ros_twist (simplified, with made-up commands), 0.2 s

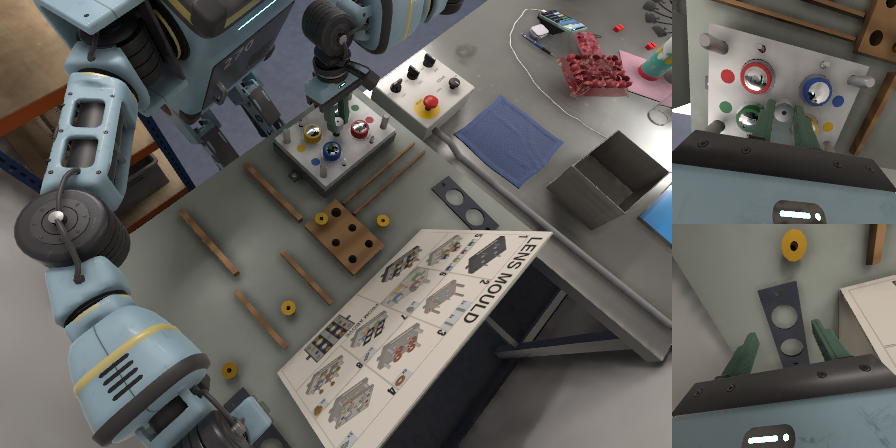R 579 -595 57, 0 0 -100, 19 98 0, 74. L 357 -22 90, 20 -4 -98, -17 -98 0, 26. Base. Camera 618 -463 712, -18 35 -92, 81 58 6

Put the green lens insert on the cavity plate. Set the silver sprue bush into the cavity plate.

right_twist: {linear: {x: 0.001, y: -0.001, z: -0.002}, angular: {x: 0.00, y: 0.00, z: 0.00}}
right_gripper: {position: 0.074}
left_twist: {linear: {x: 0.000, y: 0.000, z: 0.000}, angular: {x: 0.00, y: 0.00, z: 0.00}}
left_gripper: {position: 0.015}
cmd_vel: {linear: {x: 0.000, y: 0.000}, angular: {z: 0.00}}
